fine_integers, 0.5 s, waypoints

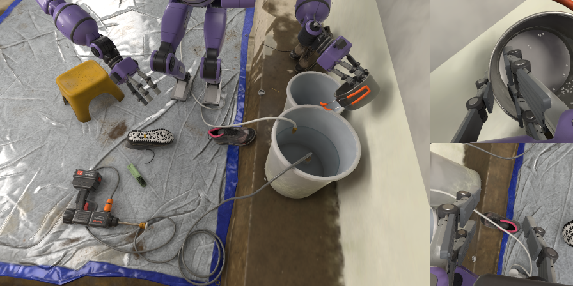R 433 -114 429, 40 71 -58, -5 -61 -79, 70. L 358 672 605, 53 81 -23, 78 -58 -24, 18. Camera 1067 238 1265, -49 -5 -87, -15 99 3
43319,-11427,42897,-22021,2772,-4388,7017,35788,67243,60512,-18817,-7343,-13059,1824

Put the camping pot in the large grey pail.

43293,-11447,42901,-22019,2773,-4384,7015,42856,64595,54844,-22501,-12153,-8564,0
